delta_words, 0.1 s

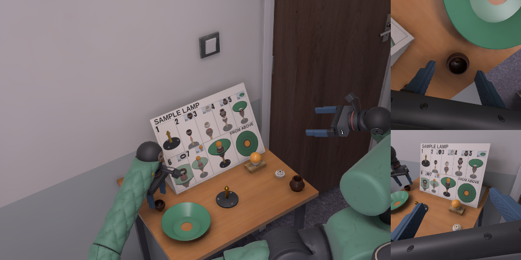R 343 945 1236, -85 29 44, 44 -9 89, 110. L -220 1162 1119, 0 100 0, -44 0 -90, 68. Camera 1220, -4 61 79, 100 7 0

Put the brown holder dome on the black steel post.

R right 0 L right 3 down 20 near 4 ccw 2
